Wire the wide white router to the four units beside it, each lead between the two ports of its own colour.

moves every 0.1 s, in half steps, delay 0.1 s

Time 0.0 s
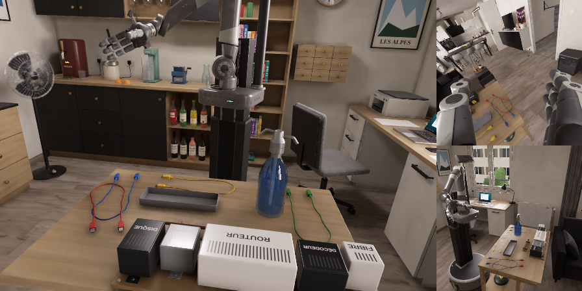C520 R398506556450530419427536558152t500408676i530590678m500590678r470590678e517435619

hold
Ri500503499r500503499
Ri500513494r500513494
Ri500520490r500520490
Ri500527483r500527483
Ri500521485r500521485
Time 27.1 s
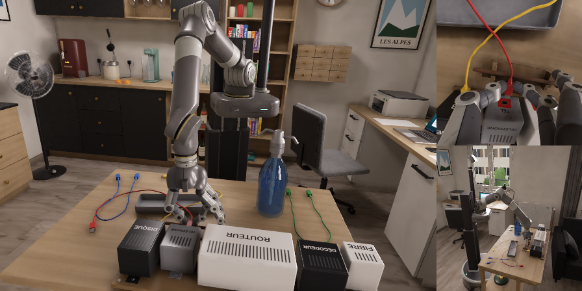C520 R485621419506600494600494502010t500484674i530594676m500516677r470594676e484485495

hold
hold
hold
R503498500
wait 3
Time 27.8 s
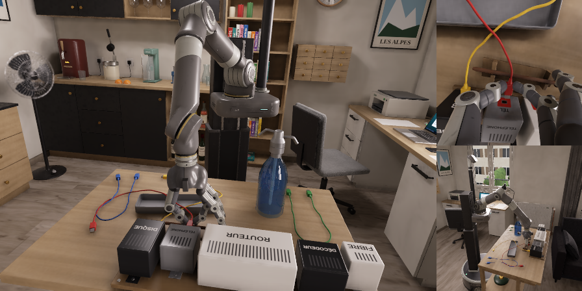C520 R485621419506600494600494502010t500484674i530594676m500516677r470594676e484484495

R497502492
R495504482
R495508479
R496512483500502500500
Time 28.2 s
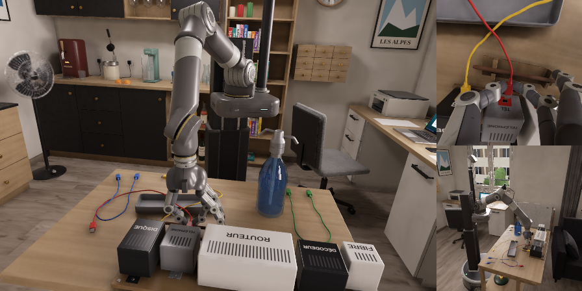C520 R485621417506600494600494502010t500484674i530594676m500516677r470594676e484486494

R499508489
R500502492
R500500494
R498500496
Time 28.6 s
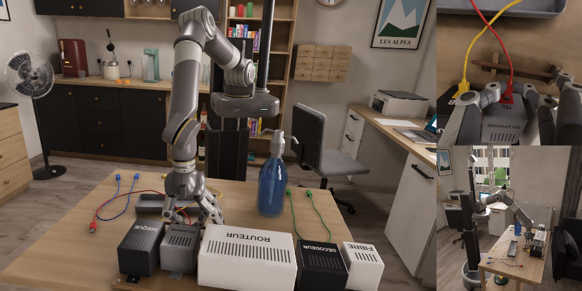C520 R484623414506600494600494501010t500484674i530594676m500516677r470594676e484489492

R498500493
R498500493
R500500494
R501498496
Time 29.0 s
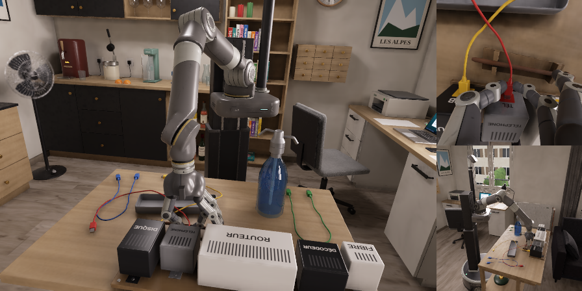C520 R484623413506600494600494501009t500484674i530594676m500516677r470594676e484490492

hold
hold
hold
R501500499
hold
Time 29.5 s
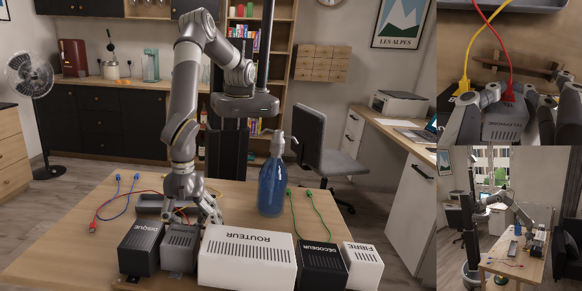C520 R484623412506600494600494501009t500484674i530594676m500516677r470594676e484490491

R501500496497500500500
R501500490492500500500t500536479m500445458
R501500487487498502500
R501500487487498502500
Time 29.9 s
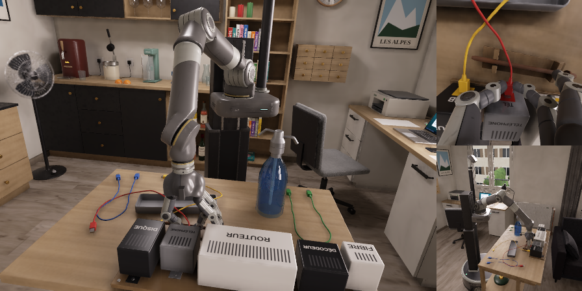C520 R484623412506599492600494501009t500484674i530594676m500516677r470594676e484490492

R501498484489500501500
R502500480
R502498474
R501498472t500537478m500445460
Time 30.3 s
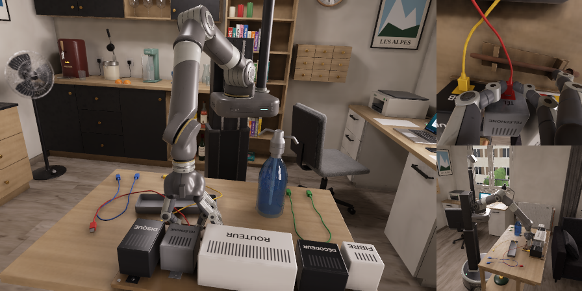C520 R484623411506599486600494501009t500484674i530594676m500516677r470594676e483489493

R501500472
R500500467
R500500465496500502500
R500500465
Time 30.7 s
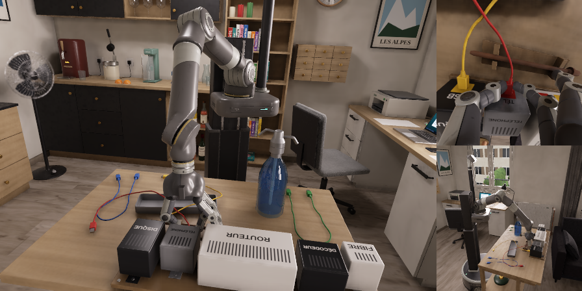C520 R484623410506599487600494502009t500484674i530594676m500517677r470595676e483490492

hold
hold
R502500480
R505500494
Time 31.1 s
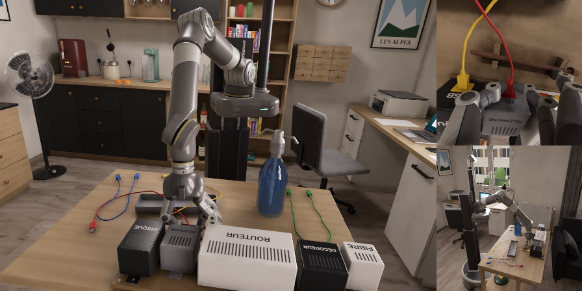C520 R484623410506599486600494503009t500484674i530594676m500517677r470594676e483490492

R506500500
R504500504
hold
hold
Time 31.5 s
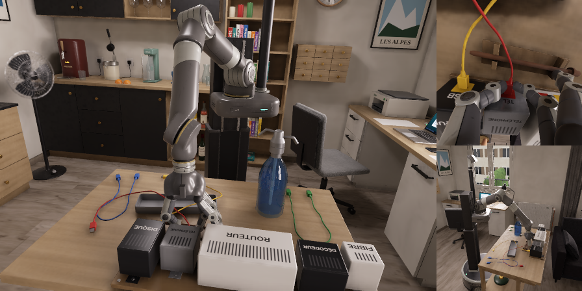C520 R484623410505599485600495502009t500484674i530594676m500516677r470594676e483488493

R504500498t500529485m500456473
Rt500510496m500483493
R504500498t500499500m500500501
R504500498t500498500m500502500
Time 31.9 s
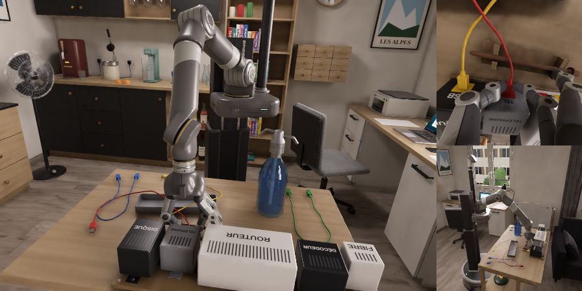C520 R484623410505599485600495502011t500482674i530594676m500517677r470594676e483488493

R504498498t500498500m500503500
R506492500t500502499m500499499
R506478505t500500499i500502499m500501500r500502499
R504464517r500503499
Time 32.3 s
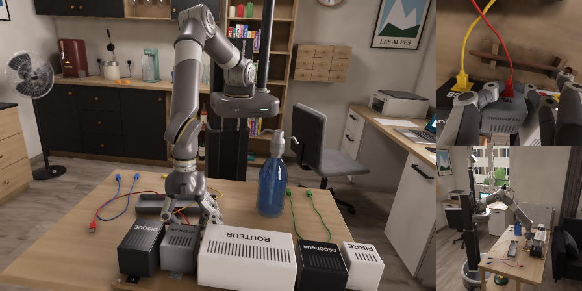C520 R485622410505599485600495502016t500480675i530594676m500519677r470594676e484487493

R503454538m500501500r500502499
R493454553t500498501i500514493m500502501r500513493
R450464549t500497502i500517491r500520488
R407480537500500500500t500497502i500516490m500502501
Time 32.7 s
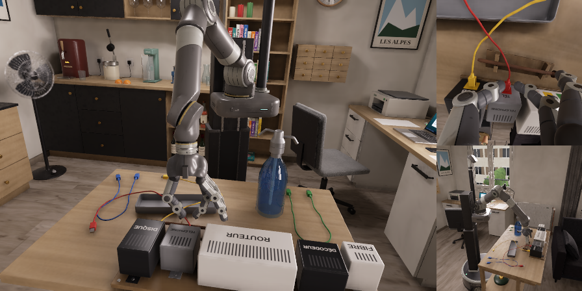C520 R483612418505599484600495502018t500479674i530604672m500520678r470603672e484477500

R385492525492496506500t500497501i500515489r500512492
R385498517484492515500i500512490r500508494
R389500515477482528500i500509493r500507495
R393502511474474538500r500506495
